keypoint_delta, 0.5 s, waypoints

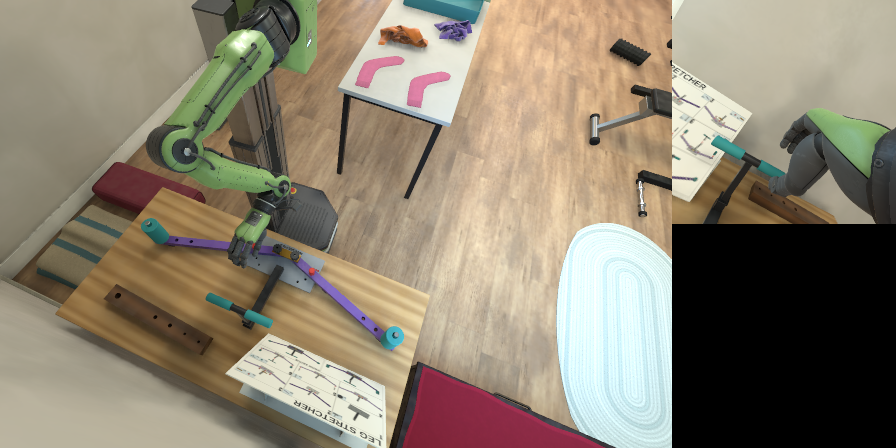R -201 843 345, -23 83 -51, -37 -56 -74, 47, tips 15 16 124, 21 77 125, 4 77 126, -12 77 121. Base. Camera 1139, 5 88 48, 100 -5 0

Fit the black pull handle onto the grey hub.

done
